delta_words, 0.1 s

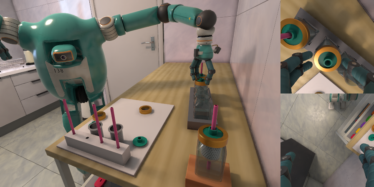R -507 35 474, 0 100 0, 97 0 25, 126, tips 0 -75 146, 12 74 147, -12 74 147. L 255 214 641, 0 100 0, 28 0 -96, 59, tips 0 38 145, 12 -37 146, -12 -38 146. Base. Camera 337, -3 38 93, 100 8 0

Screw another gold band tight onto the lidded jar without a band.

R right 0 L down 4 ccw 23t500500500i500499500m500499500
